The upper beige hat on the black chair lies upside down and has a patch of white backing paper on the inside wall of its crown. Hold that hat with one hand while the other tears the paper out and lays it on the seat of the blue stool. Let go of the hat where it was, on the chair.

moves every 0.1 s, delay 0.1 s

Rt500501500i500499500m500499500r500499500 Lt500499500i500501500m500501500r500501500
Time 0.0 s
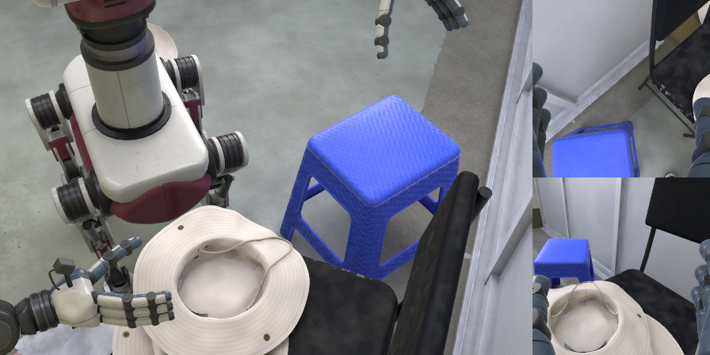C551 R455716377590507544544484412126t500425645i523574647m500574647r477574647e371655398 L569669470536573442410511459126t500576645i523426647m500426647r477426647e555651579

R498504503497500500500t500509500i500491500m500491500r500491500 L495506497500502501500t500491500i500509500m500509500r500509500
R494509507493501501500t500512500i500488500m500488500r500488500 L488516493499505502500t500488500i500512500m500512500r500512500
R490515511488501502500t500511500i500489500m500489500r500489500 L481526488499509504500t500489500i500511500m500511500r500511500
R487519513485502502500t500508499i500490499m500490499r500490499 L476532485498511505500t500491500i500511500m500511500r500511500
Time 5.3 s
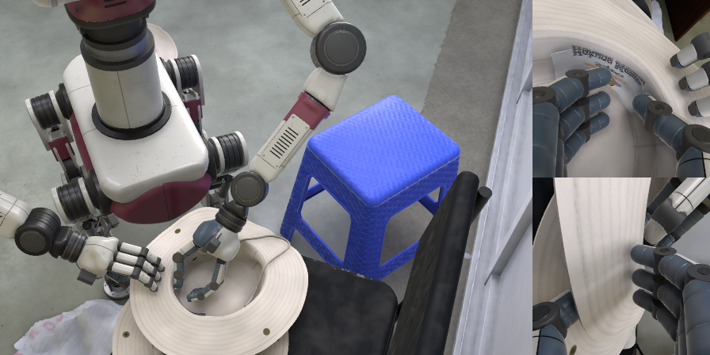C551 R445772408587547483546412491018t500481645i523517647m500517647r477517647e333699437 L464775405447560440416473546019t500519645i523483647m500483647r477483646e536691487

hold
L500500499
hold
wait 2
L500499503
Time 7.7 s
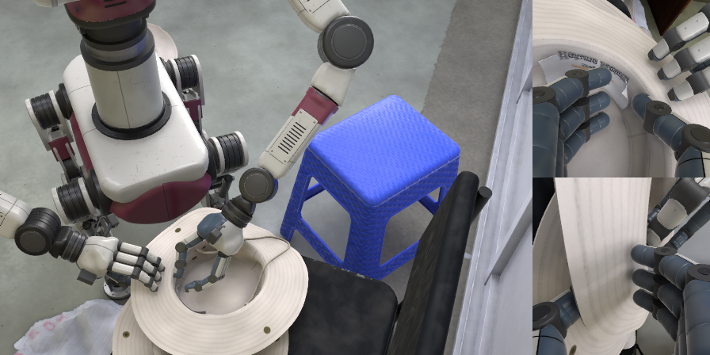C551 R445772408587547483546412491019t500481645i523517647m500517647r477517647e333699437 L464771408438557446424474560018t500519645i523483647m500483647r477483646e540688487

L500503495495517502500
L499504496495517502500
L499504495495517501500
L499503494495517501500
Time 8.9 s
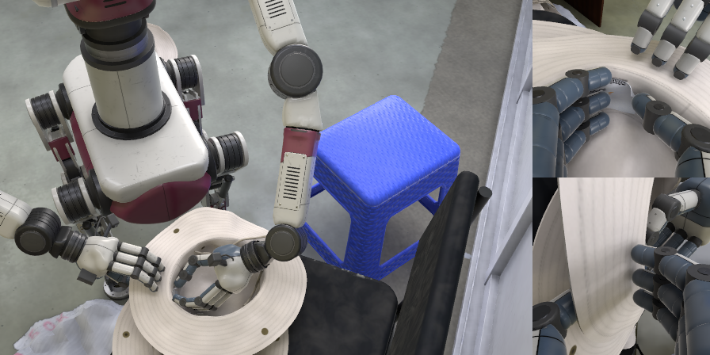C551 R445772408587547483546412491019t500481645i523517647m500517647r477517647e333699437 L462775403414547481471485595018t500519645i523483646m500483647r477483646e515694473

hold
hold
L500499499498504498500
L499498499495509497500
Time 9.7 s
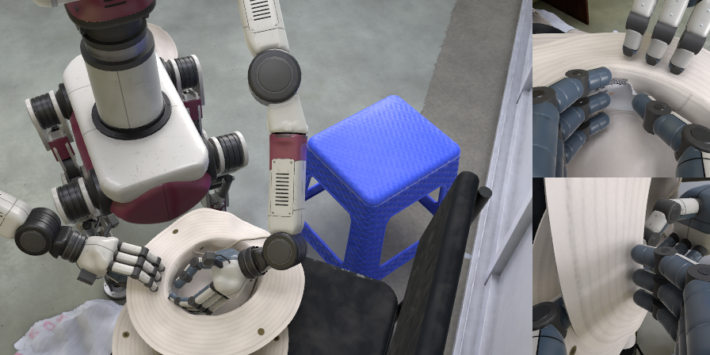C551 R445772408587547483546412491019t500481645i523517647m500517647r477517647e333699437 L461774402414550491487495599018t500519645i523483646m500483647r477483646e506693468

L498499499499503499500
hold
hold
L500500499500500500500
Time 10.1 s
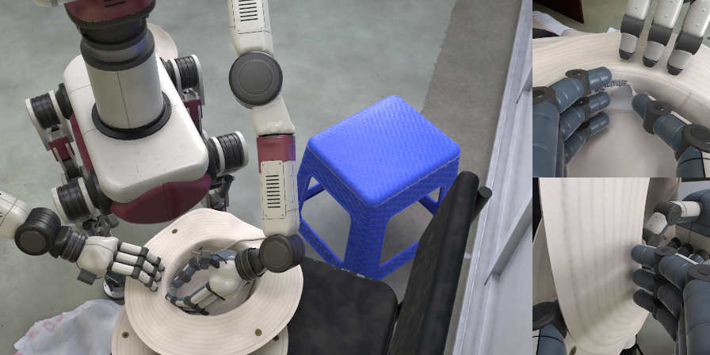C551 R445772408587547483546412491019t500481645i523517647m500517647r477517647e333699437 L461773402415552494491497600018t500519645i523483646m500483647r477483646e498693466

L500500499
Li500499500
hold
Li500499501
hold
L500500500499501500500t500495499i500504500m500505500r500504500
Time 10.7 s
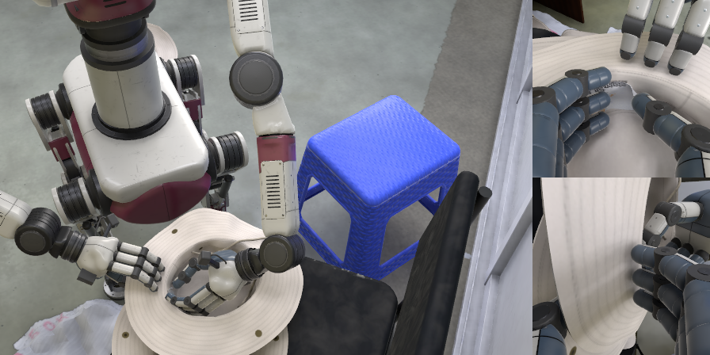C551 R445772408587547483546412491019t500481645i523517647m500517647r477517647e333699437 L461773402415552494491497600018t500519645i523482647m500483647r477483646e498693466

L500501501497502500500t500495500i500505500e519499502
L500500503495502500500r500504500e536496506
L500498505495502500500t500493497i500504499m500503499r500503499
L499497505496501500500t500485494i500508497m500507498r500507498
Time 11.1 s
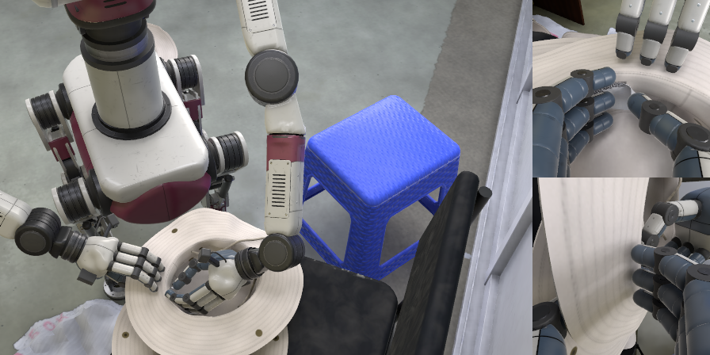C551 R445772408587547483546412491019t500481645i523517647m500517647r477517647e333699437 L461774402415552493493502600009t500514645i523486647m500487647r477487646e505692467

L497499504t500501500i500501500m500501500r500501500
L497500501t500504502m500499501r500499501
L497500499
L498500498
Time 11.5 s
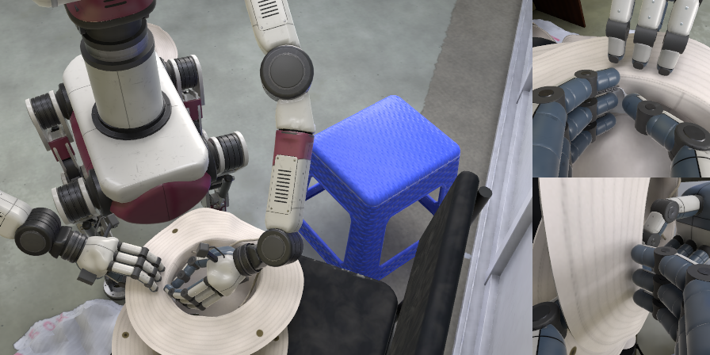C551 R445772408587547483546412491019t500481645i523517647m500517647r477517647e333699437 L459773404415552492494504600005t500511644i523489646m500489646r477488646e512691469

L499500498
L499500498i500498500
L499500498
hold
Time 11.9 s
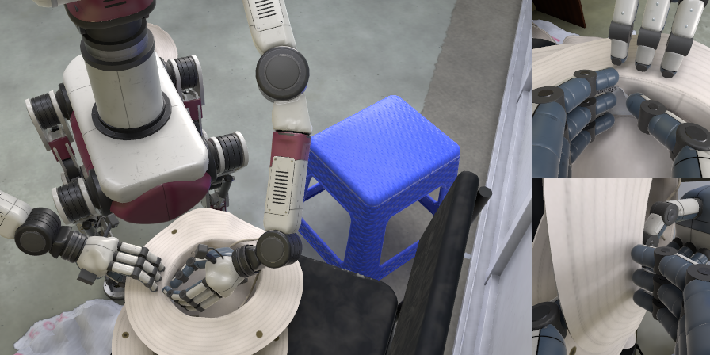C551 R445772408587547483546412491019t500481645i523517647m500517647r477517647e333699437 L459773403415551492494504600007t500514645i523488646m500488647r477488646e510691468

hold
Lm500499500
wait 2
L501500500499500500500t500499500m500501500
L501501500498500501500t500494498i500503499m500503499r500503499
L502501499498500501500t500488495i500506498m500506498r500506498
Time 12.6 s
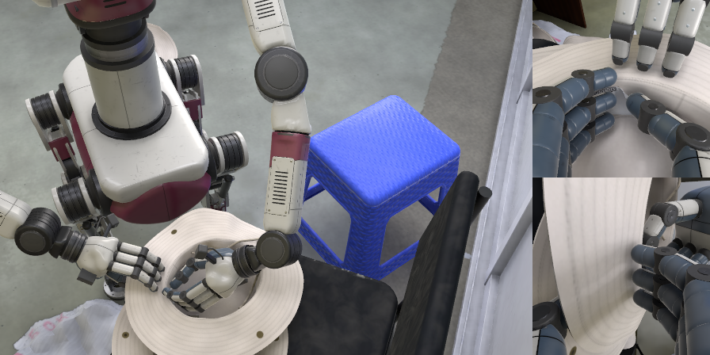C551 R445772408587547483546412491019t500481645i523517647m500517647r477517647e333699437 L459773403415551492494505600007t500513645i523487646m500489646r477488646e509692468

L501502498498500501500t500486493i500507497m500507497r500508497
L500501498t500490495i500505498m500505498
L499501498t500496498m500504499r500502499
L499501498t500499500i500500501m500503500r500499501
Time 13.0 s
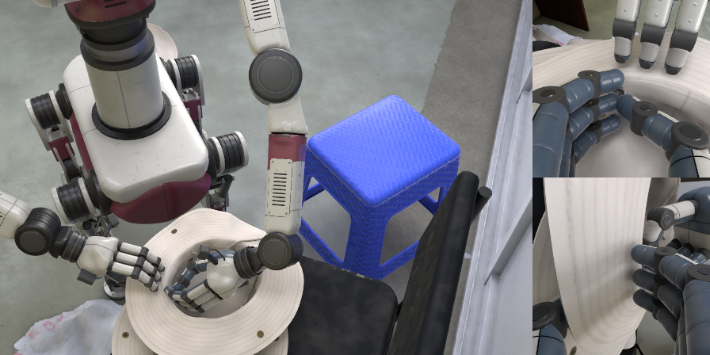C551 R445772408587547483546412491019t500481645i523517647m500517647r477517647e333699437 L459774402414550491494507600000t500505641i523493644m500491645r477495644e506693468

L498501499t500500501i500498502m500502500
L497500500t500501501r500498502
L498500500t500501501r500498501
L499500500t500501501i500499501m500501500
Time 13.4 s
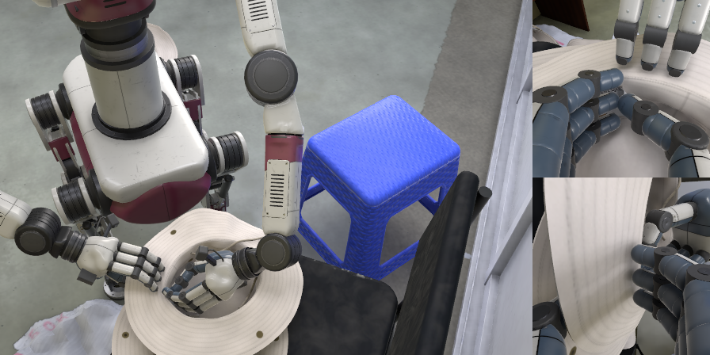C551 R445772408587547483546412491019t500481645i523517647m500517647r477517647e333699437 L459774402414550491494507600000t500506643i523492645m500491646r477493645e505693467

Lt500502501
Li500498501r500499501
hold
Lt500502501
hold
L500500500501499500500t500502501i500498500m500499500r500499500
L502499501502495500500t500505501i500496500m500496500r500496500
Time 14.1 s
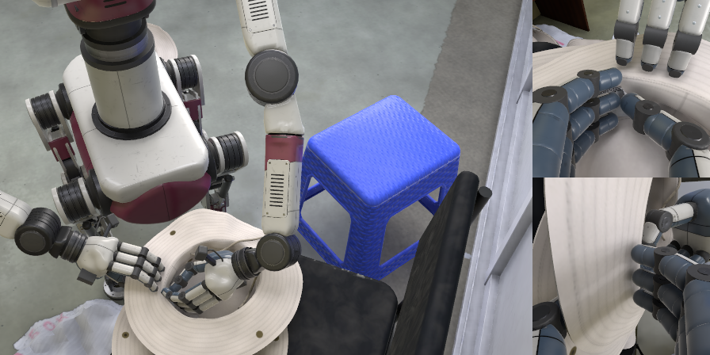C551 R445772408587547483546412491019t500481645i523517647m500517647r477517647e333699437 L459774402414550491494507600000t500509644i523491646m500492646r477491647e505693467

Rt500505500i500495500m500495500r500495500 L504497502503491501500t500508501i500493501m500492501r500493500
L506496503504488501500t500509501i500492501m500492501r500492500
Rt500505500i500495500m500495500r500495500 L505497503506487501500t500507500m500494500
Rt500505500i500495500m500495500r500495500 L505498504506486501500
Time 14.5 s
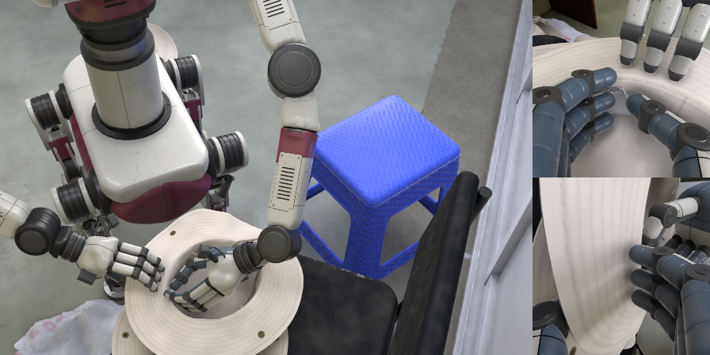C551 R445772408587547483546412491013t500483645i523515647m500514647r477514647e333699437 L460773402415550483483503598011t500515645i523486647m500486647r477486646e517691471

Rt500505500i500495500m500495500r500495500 L505498504506485502500
Rt500505500i500495500m500495500r500495500 L505497505506485502500m500499500
Rt500505500i500494500m500495500r500495500 L505497505506485501500
Rt500505500i500494500m500494500r500495500 L504498504506485501500
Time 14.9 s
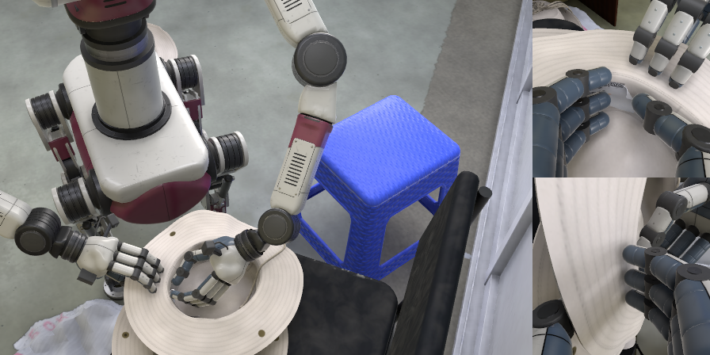C551 R445772408587547483546412491004t500488645i523510647m500510647r477509647e333699437 L462772403419551470462494592018t500519645i523483647m500483646r477483647e528690477

Rt500506500i500494500m500493500r500495500 L502498504506485501500
Rt500506499i500493499m500493499r500494500 L500499505506485501500
Rt500505498i500496498m500495498r500497499 L501498505506485501500
Rt500516493i500491496m500489495r500492497 L501498506506485502500
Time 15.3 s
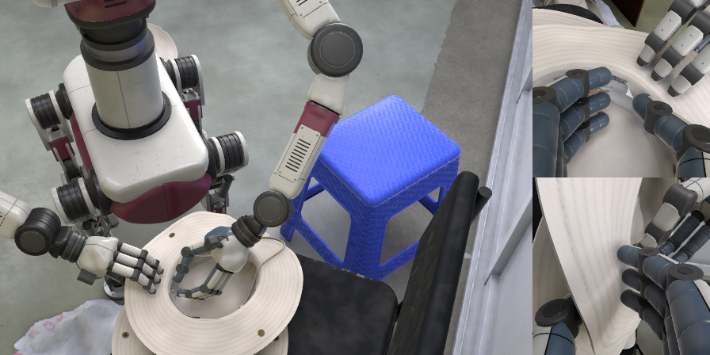C551 R445772408587547483546412491000t500490647i523505648m500508649r477505647e333699437 L463771405426553458443486581018t500519645i523483647m500483646r477482647e535688482

Rt500524487i500487494m500484493r500488494 L501498505506485502500
Rt500527484i500486493m500482491r500487493 L500499505505486501500
L500498504505488501500
Ri500493496r500493496 L500499503504489501500
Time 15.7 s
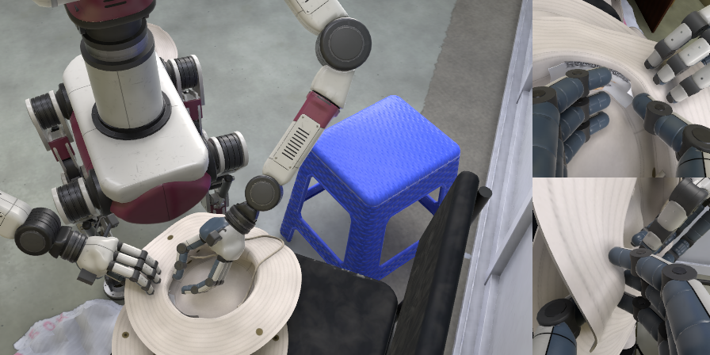C551 R445772408587547483546412491000t500492646i523497644m500509649r477498644e333699437 L463770407435555448428478566018t500519645i523483647m500483646r477482647e539688486

L500499502503492500500
Rt500523486
hold
hold
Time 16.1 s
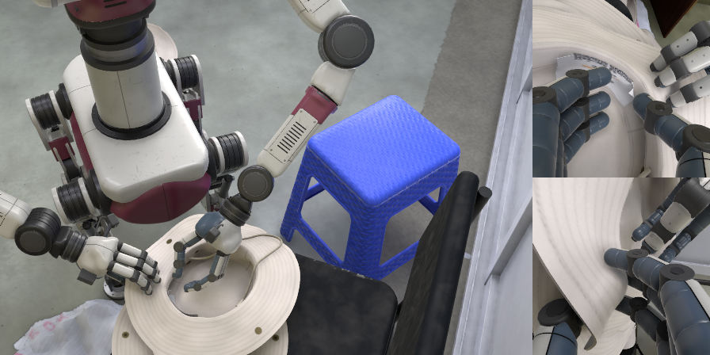C551 R445772408587547483546412491000t500494645i523495643m500509648r477495643e333699437 L464770408441558443421475556018t500519645i523483647m500483646r477482647e540688488

hold
R501500500t500521488i500496498m500481492r500497498 L501500500499501500500
R502500500t500517491i500498499m500484494r500499500 L502499500499502500500
R503500499t500514493i500499500m500485495r500500501 L504499499499503500500
R503500499t500512494i500500501m500486495r500501501 L505499499498504500500
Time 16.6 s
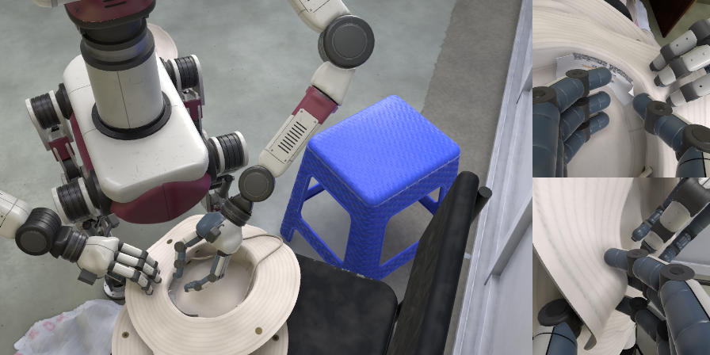C551 R445772408587547483546412491000t500494645i523496643m500510648r477495643e333699437 L464770408441557443422476557018t500519645i523483647m500483646r477482647e540688488

R503500499t500511495i500501500m500487495r500501500 L506500499498505500500
R504500500t500510495r500501500 L506499499498505500500
R504501500t500509496m500488496r500501500 L505499499498505500500
R504501500i500500501 L505499499498505499500
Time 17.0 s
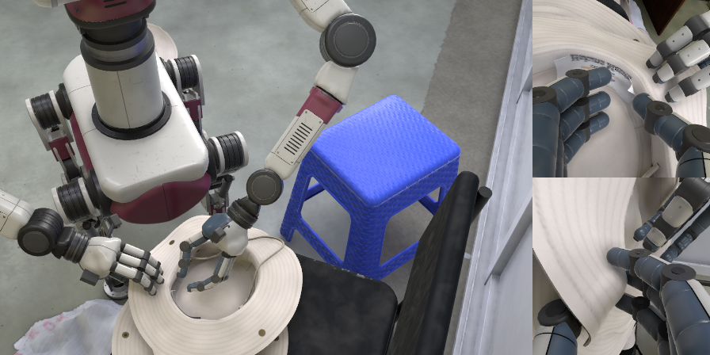C551 R447772407587547483546412491000t500494645i523498644m500510649r477498645e334699436 L466769407437556446426477563018t500519645i523483647m500483646r477482647e541687488

R503500499t500508496 L505499499498504499500
R503500499 L504499499498503500500
Rm500489496 L502500500
Rt500508497
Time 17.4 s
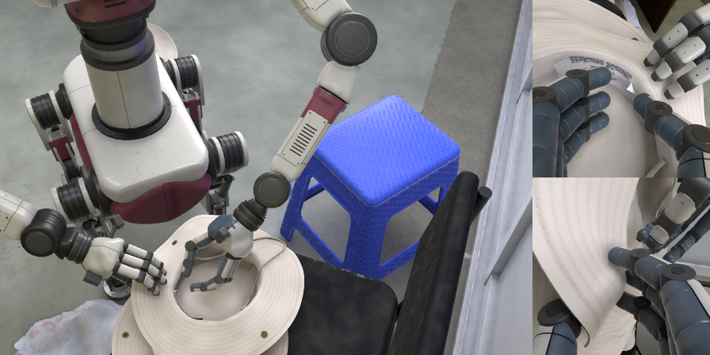C551 R448772407587547483546412491000t500493645i523498645m500510649r477499645e335700436 L468769407434555448429479568018t500519645i523483647m500483646r477482647e541687488

hold
Ri500501500
hold
Rt500506497i500502500m500491496r500501500
Rt500499498i500507501m500497497r500508501
Rt500492499i500514501m500504497r500514501
R500500500t500490500i500515501m500506498r500515502
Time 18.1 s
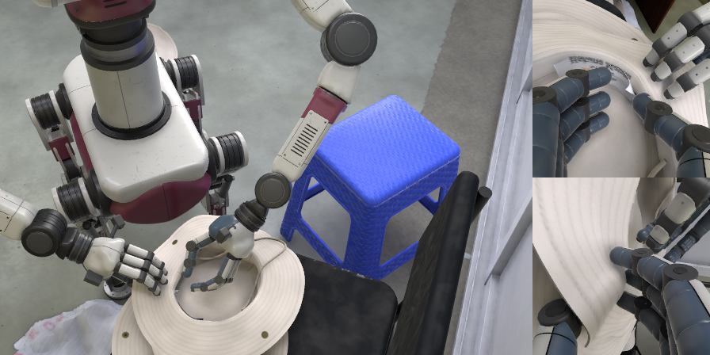C551 R448772407587547483546412491000t500493645i523501646m500510649r477501645e335700436 L468769407434554448430480568018t500519645i523483647m500483646r477482647e541687488

Rt500490500i500513500m500506498r500513501
Ri500510500r500507500
Rt500497500i500503500m500502500r500502500
hold
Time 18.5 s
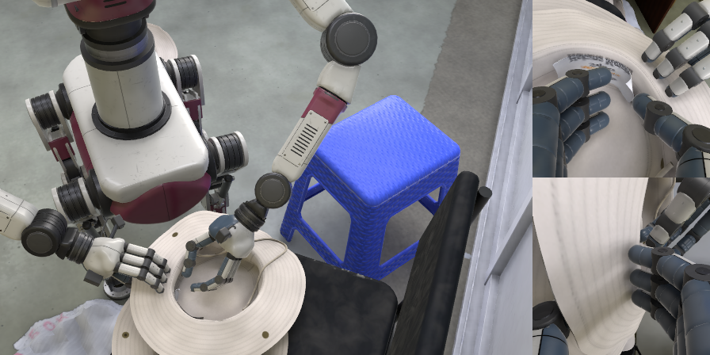C551 R448772407587547483546412491015t500482645i523516646m500515646r477517647e335700436 L468769407434554448430480568018t500519645i523483647m500483646r477482647e541687488

Rt500501499i500501500
R499500500t500506498i500499499m500498499r500498499
Rt500509497i500497499m500496499r500496499
R499500500t500510497i500496499m500496499
R499500499500499500500r500497499
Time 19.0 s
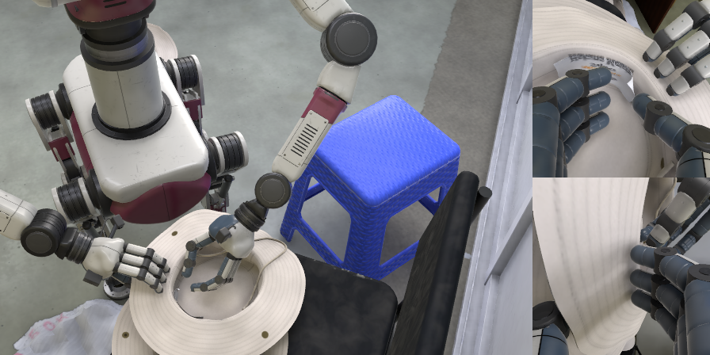C551 R448772407587547483546412491010t500487643i523516646m500515646r477514646e335700436 L468769407434554448430480568018t500519645i523483647m500483646r477482647e541687488

R499500497500497500500t500503500
R499500494500494500500t500499501i500499500r500499500
R500501492500492500500t500497502i500500501r500500501
R500501489500491500500m500500501
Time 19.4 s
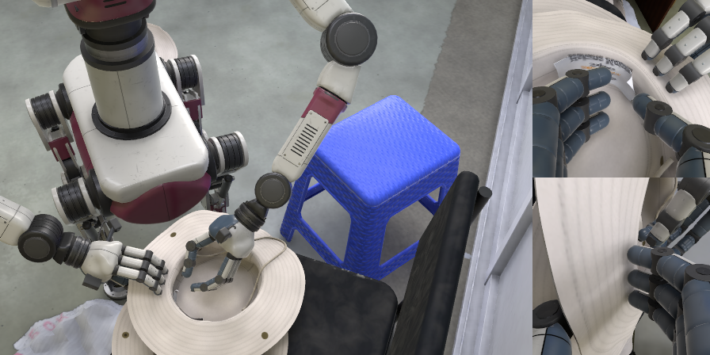C551 R448772406588547488546412493005t500490643i523514645m500513646r477513645e336697432 L468769407434554448430480568018t500519645i523483647m500483646r477482647e541687488

R500501488500490501500t500497501
R501500488500489501500e517485477
R502500488500489500500e518488480
R502501490500491500500t500504499i500497499m500497499r500497499
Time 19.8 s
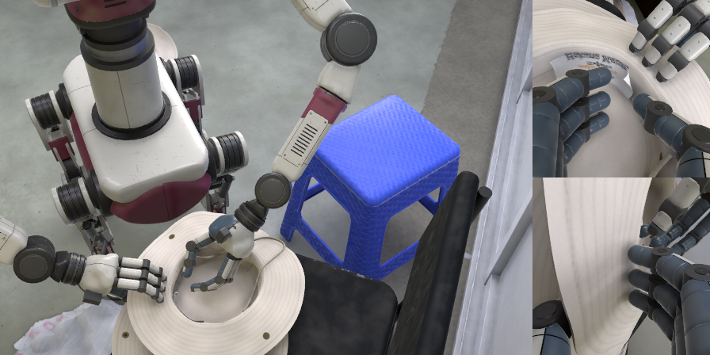C551 R448772401588547500547412500008t500488644i523515646m500514647r477513646e342691422 L468769407434554448430480568018t500519645i523483647m500483646r477482647e541687488

R503501491500493501500t500513495i500493498m500492498r500493498
R503500494500495501500t500520490i500489496m500488496r500489496
R502500497500497500500t500519490i500489496m500489495r500490496
Rt500516491i500491497m500488495r500492497
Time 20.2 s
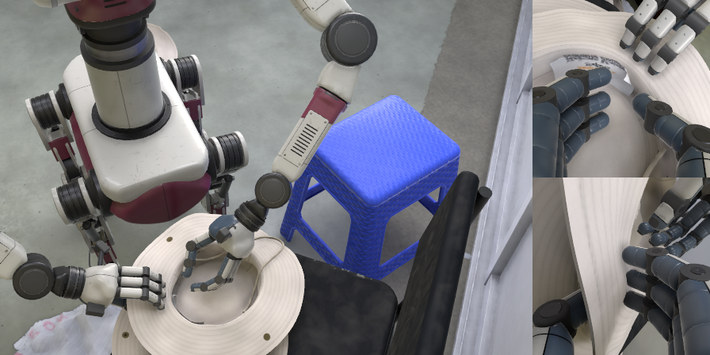C551 R449773398588547509547412505000t500495641i523509644m500511646r477506644e348688417 L468769407434554448430480568018t500519645i523483647m500483646r477482647e541687488

hold
Ri500494498
Rt500514492
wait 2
Ri500495498m500486495 L499502499501501501500
L497505498503501501500
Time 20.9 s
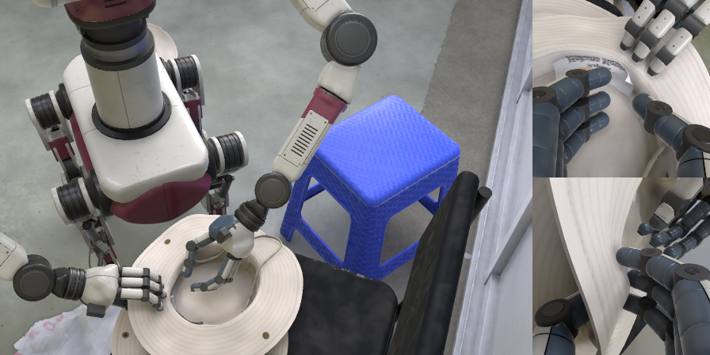C551 R449773398588547509546412505000t500496641i523505644m500512646r477503643e348688416 L468769407434554448430480568018t500519645i523483647m500483646r477482647e541687488

L496507496504501502500
Rt500514492r500496498 L495508496504501503500
L495510497504501503500
L494510496504501503500
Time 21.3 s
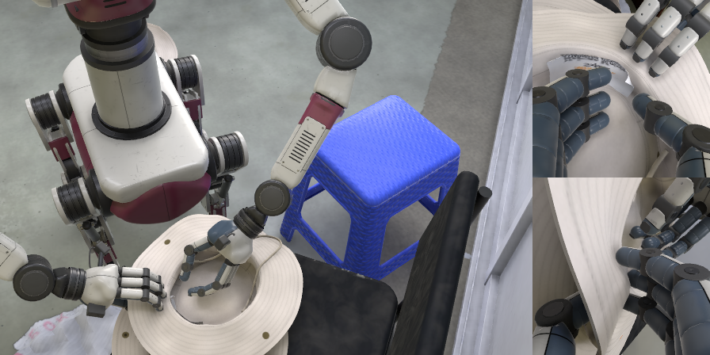C551 R449773398588547509546412505000t500497641i523505644m500512646r477503643e348688416 L466772406431555452432474568018t500519645i523483647m500483646r477482647e538687485

Ri500495498 L494508495503501502500
L494507495502501501500
L495506496
L495505496
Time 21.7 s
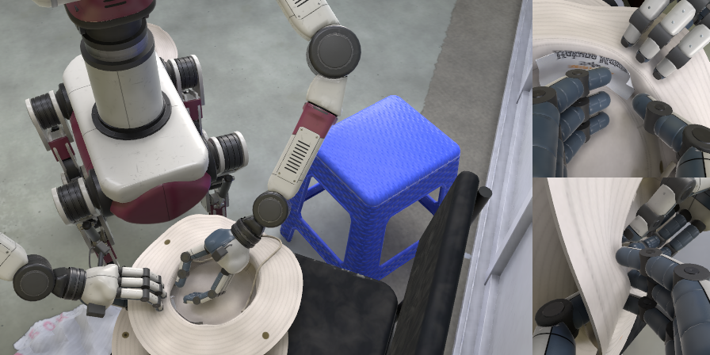C551 R449773398588547509547412505000t500497641i523505644m500512646r477503643e348688416 L464775404429554455434469568018t500519645i523483647m500483646r477483646e533689481

L495504496
L495503497
L496502498
L497501499
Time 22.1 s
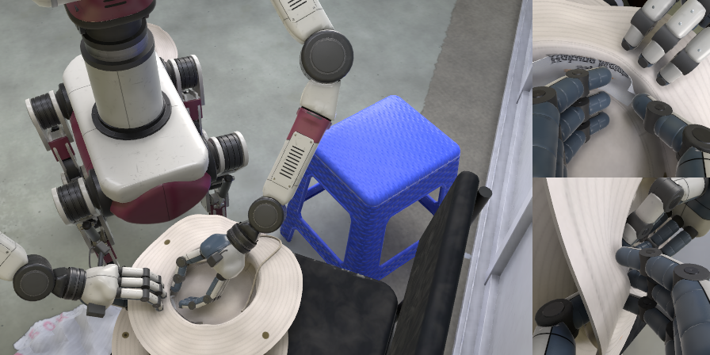C551 R449773398588547509546412505000t500497641i523505644m500512646r477503643e348688416 L462777403429555456434469568018t500519645i523483647m500483646r477483646e530691480

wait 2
Rt500514492
hold
L499500499
R501500500i500495498
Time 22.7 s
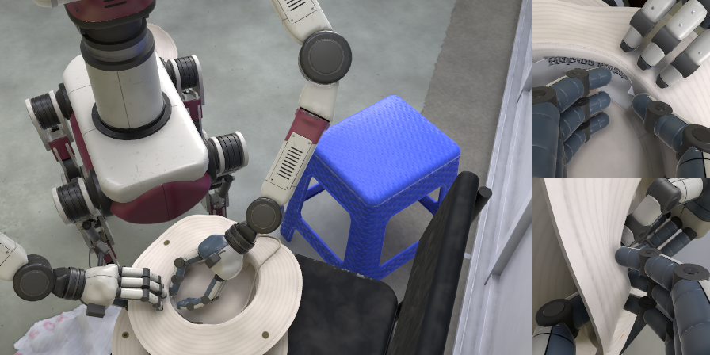C551 R449773398588547509546412505000t500497641i523504644m500512646r477503643e348688416 L461777403429555456434469568018t500519645i523483647m500483646r477483646e530691480

R503500500 Lr500500501
R505500500
R506500500t500514492
R505500499r500496499
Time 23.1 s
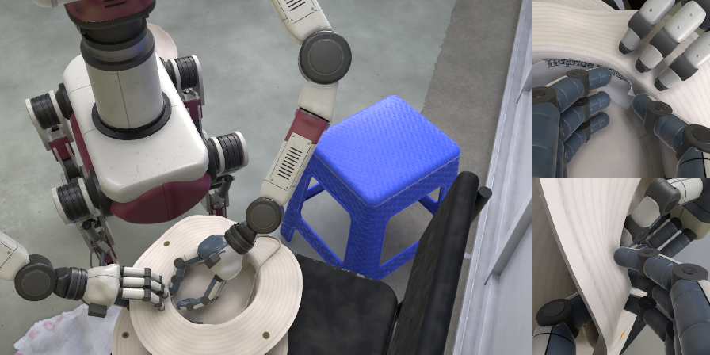C551 R450773398588547509546412505000t500497641i523503643m500512646r477502643e349688416 L461777402429555456434469568018t500519645i523483647m500483646r477483647e530691480

Lr500499500
R501500500t500514492 Lt500501501
Rm500485495
Lt500502501
Rt500514492m500484494r500496498
Ri500496499 L499500500500498500500
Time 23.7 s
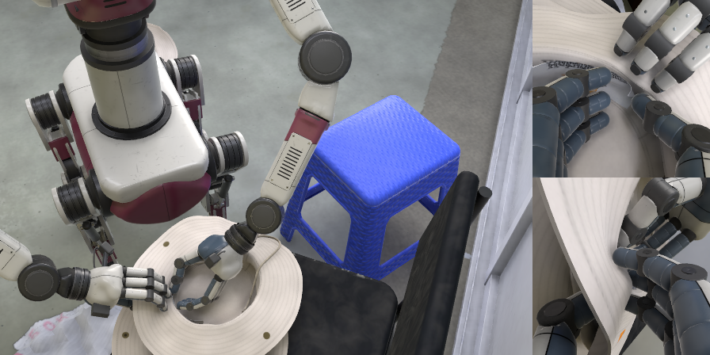C551 R451773398588547509547412505000t500498641i523502643m500513647r477502643e350688416 L461777402429555456434469568018t500519645i523483647m500483646r477483647e530691480

Rt500514492r500495498 L499500500499496499500
L499500500498494498500
L499500499498493497500
Rm500483494 L499500498498493497500
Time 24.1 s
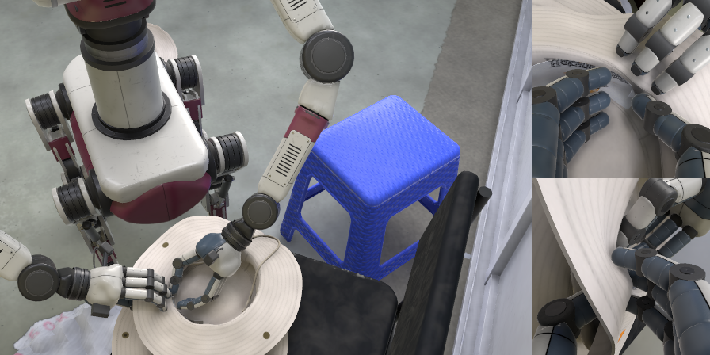C551 R451773398588547509546412505000t500498641i523501643m500513647r477501643e350688416 L461777402433555450429472564018t500519645i523483647m500483646r477482647e531692481

L499501498498493497500
L499502498498494497500t500503501r500499500
Rt500515491 L499502497498495497500t500503500
Rm500483493 L500502497498496497500
